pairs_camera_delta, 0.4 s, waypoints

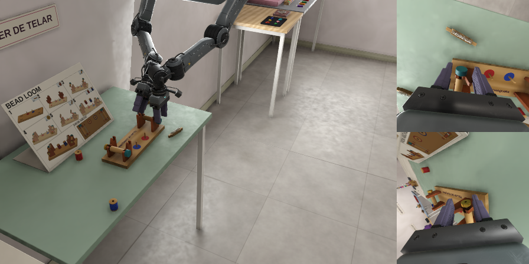R -280 -100 1682, -30 95 -13, 28 22 94, 43. L -170 -68 1628, -1 82 57, -41 52 -75, 49. Base. Camera 952, 1 -82 -57

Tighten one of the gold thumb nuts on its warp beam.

R: position x=+0 y=+20 z=+2 rotation rx=-0.6 ry=-0.2 rz=-0.7 grip=-5 | L: position x=-5 y=+17 z=+14 rotation rx=-0.3 ry=-0.8 rz=+0.1 grip=-8 | base forward=+0 left=+0 turn_left=+0.0
